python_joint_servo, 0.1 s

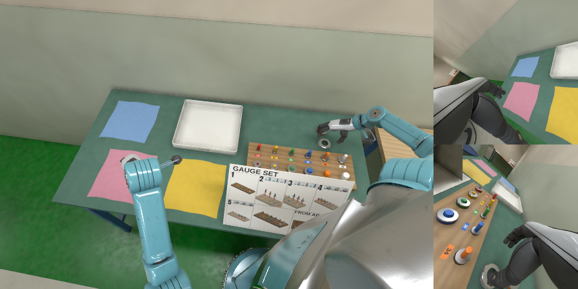R joints -44 51 34 74 107 -48 -72, 206 -616 945, 0 0 -100, 97 24 0, 69, tips 15 5 124, 21 89 126, 4 89 125. L joints 50 1 -29 91 7 -101 29, 559 83 1191, 0 0 -100, -100 0 0, 96, tips 15 12 123, 21 -106 124, 4 -106 125. Torso joints 499. Base. Camera 201 138 1834, 35 -38 -86, -75 -66 -2
right.servo_j([-0.769, 0.899, 0.585, 1.299, 1.865, -0.832, -1.252])
right.gripper.move(0.069)
right.move_thumb(0.015, 0.005, 0.124)
right.move_index(0.021, 0.089, 0.126)
right.move_middle(0.004, 0.089, 0.125)
left.servo_j([0.878, 0.019, -0.503, 1.581, 0.118, -1.755, 0.512])
left.gripper.move(0.096)
left.move_thumb(0.015, 0.012, 0.123)
left.move_index(0.021, -0.106, 0.124)
left.move_middle(0.004, -0.106, 0.125)
torso.move(0.499)
base.move(0.000, 0.000, 0.000)

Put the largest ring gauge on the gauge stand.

right.servo_j([-0.738, 0.912, 0.549, 1.231, 1.880, -0.765, -1.195])
right.gripper.move(0.070)
right.move_thumb(0.015, 0.004, 0.124)
left.servo_j([0.880, 0.018, -0.502, 1.583, 0.119, -1.758, 0.512])
torso.move(0.498)
